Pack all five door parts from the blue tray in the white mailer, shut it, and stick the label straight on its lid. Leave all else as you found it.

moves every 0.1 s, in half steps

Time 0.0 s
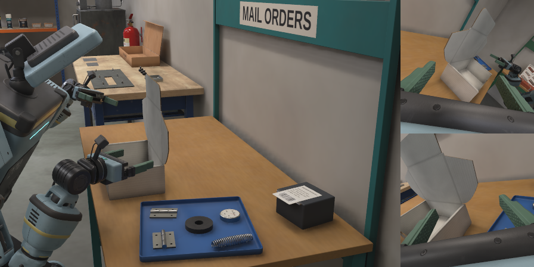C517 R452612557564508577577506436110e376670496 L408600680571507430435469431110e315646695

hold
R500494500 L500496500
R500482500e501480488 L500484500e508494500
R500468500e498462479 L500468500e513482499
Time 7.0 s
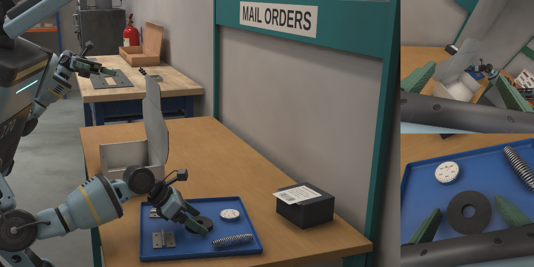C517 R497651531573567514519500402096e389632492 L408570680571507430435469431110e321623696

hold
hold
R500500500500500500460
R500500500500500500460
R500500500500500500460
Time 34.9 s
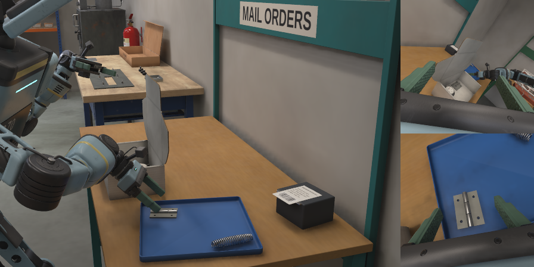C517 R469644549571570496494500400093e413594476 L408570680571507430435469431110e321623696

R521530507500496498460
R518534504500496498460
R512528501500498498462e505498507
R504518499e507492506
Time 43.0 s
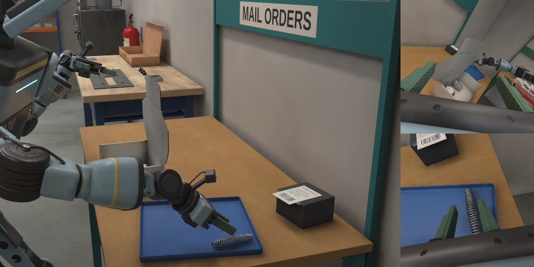C517 R515642508573565523530500405037e408583463 L408570680571507430435469431110e321623695

Re503496503
hold
hold
hold
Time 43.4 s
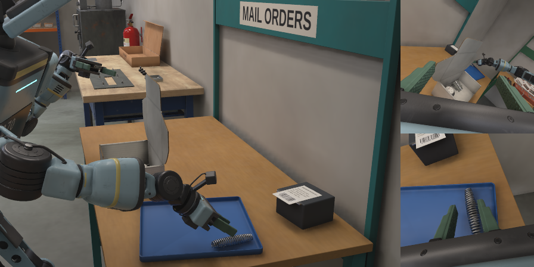C517 R515643508573564523530500405037e408583464 L408570680571507430435469431110e321623695

R509516498500500500510
R517530498
R515536499
R508530502
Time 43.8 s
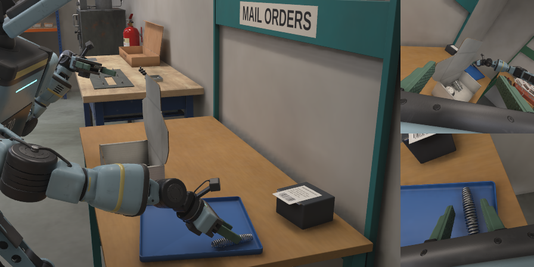C517 R517648507573565523530500405047e410585467 L408570680571507430435469431110e321623695

R502518500
hold
hold
hold
R500500500500500500460
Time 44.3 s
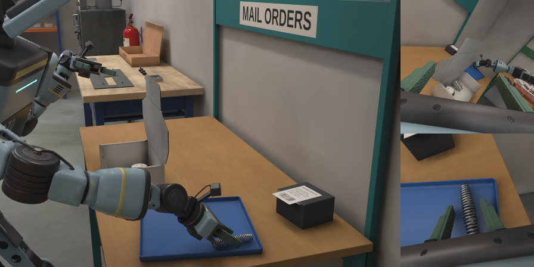C517 R518650508573564523530500405047e411587468 L408570680571507430435469431110e321623695

hold
hold
hold
hold
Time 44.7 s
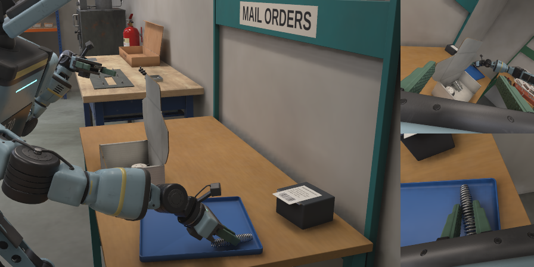C517 R518650508573564523530500405021e411587468 L408570680571507430435469431110e321623695

hold
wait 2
R500472500
R498444502
R483418511500500502500e490456471
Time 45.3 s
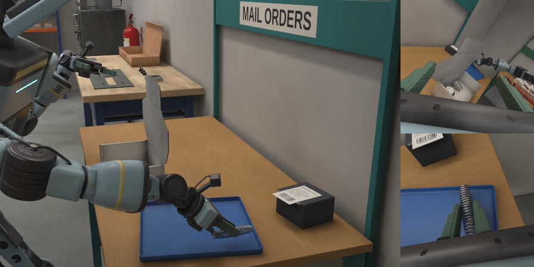C517 R517642508573565523530500405021e410584466 L408570680571507430435469431110e321623695

R464416525499500506500e483452466
R440432540498500510500e481462467
R422456554497498512500e479476473
R413470561497498512500e484482480
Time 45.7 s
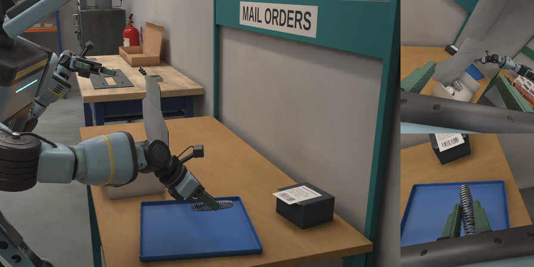C517 R503629517568570522531500405021e406576459 L408570680571507430435469431110e321623696

R411476560497500514500
R408482562497500516500
R410478562497500514500
R410480562495500513500e509486506
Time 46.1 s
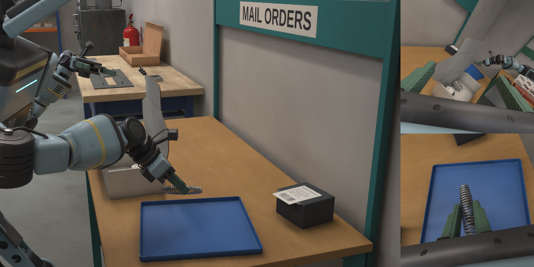C517 R484624530561577520530500405021e404574457 L408570680571507430435469431110e321623695

R408480564495500513500e514484511
R408480566497500516500e520484519
R411480566497500516500e527486526
R416484572497500514500e535490536
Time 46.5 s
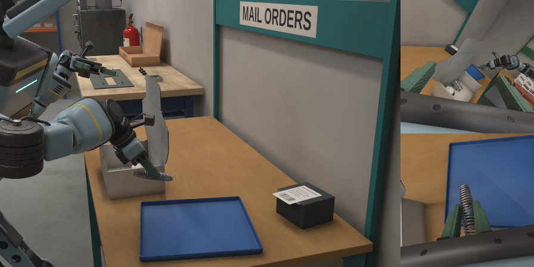C517 R465619544553583517530500405021e408570461 L408570680571507430435469431110e321623696

R423484579497500514500e545492555
R433488588495500513500e553494567
R444490594495500511500e557492584
R453494600498500510500e554494596
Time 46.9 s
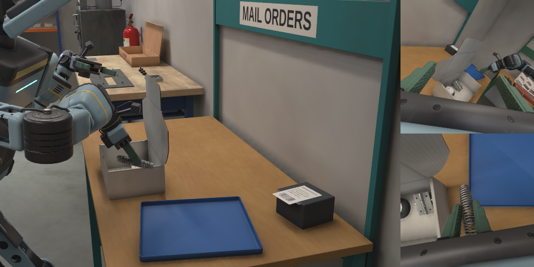C517 R451617563546588514530500405021e419569475 L408570680571507430435469431110e321623696

R462498604498500510500e549498603
R470498606498500508500e541500610
R472500607498500508500e533500610
R472500607498498508500e524500612
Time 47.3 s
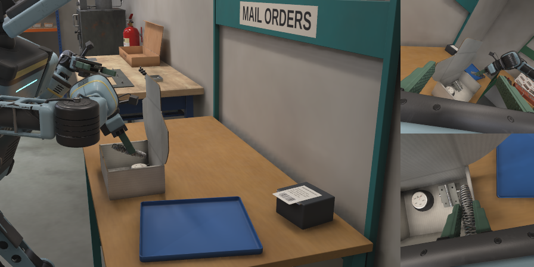C517 R444617586540591513530500404021e428568499 L408570680571507430435469431110e321623695

R472500607498498508500e516500612
R474506601499500506500
R475514593499500506500
R480522571
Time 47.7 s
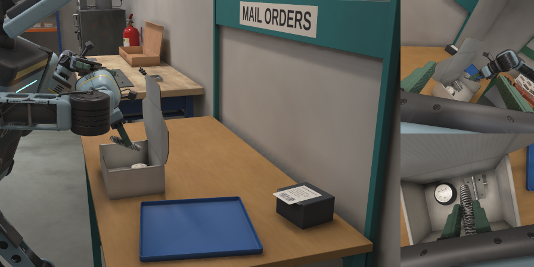C517 R439619607536593511530500405021e430569522 L408570681571507430435469431110e321623696

R488524546
R493516521
hold
hold
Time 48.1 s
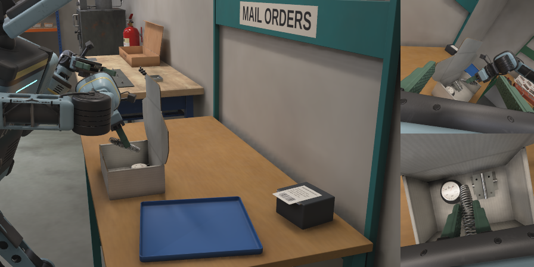C517 R438622611536593512530500405021e430571528 L408570680571507430435469431110e321623696

hold
hold
R506524501499502504500
R510550502
R511572505497500503500
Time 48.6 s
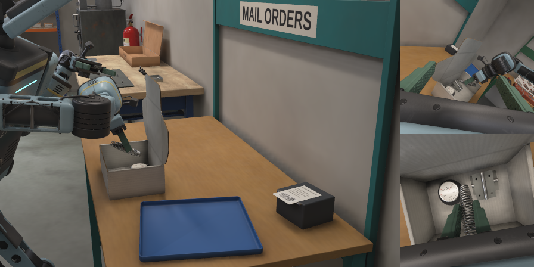C517 R439627611534593511529501404021e429574528 L408570680571507430435469431110e321623696

R511582505497500503500
R509582504
R506572501
R502554500
